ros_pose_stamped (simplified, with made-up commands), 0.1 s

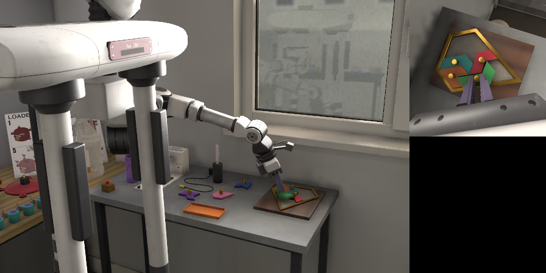R 676 -308 53, 20 -35 -91, -86 -50 1, 11. Base. Camera -652 -672 651, 86 42 -29, 44 -90 -2
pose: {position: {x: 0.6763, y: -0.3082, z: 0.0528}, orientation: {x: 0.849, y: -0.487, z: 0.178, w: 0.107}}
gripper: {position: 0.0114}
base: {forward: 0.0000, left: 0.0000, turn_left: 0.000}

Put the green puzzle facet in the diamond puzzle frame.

pose: {position: {x: 0.6771, y: -0.3080, z: 0.0508}, orientation: {x: 0.849, y: -0.488, z: 0.177, w: 0.101}}
gripper: {position: 0.0004}
base: {forward: -0.0002, left: 0.0002, turn_left: 0.000}
